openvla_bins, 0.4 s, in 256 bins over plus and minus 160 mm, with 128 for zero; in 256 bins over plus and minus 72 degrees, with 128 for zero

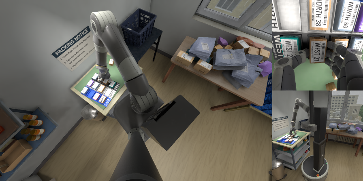R -338 -120 1035, -16 33 93, -89 -46 2, 46, tips 0 -36 175, 30 34 178, 0 33 178, -30 33 178. Base. Camera 984, 0 -36 -93

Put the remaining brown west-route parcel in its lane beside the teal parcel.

128 129 130 128 128 128 53 128 127 129 128 128 128 128 128 128 128 128 128 128 128 128
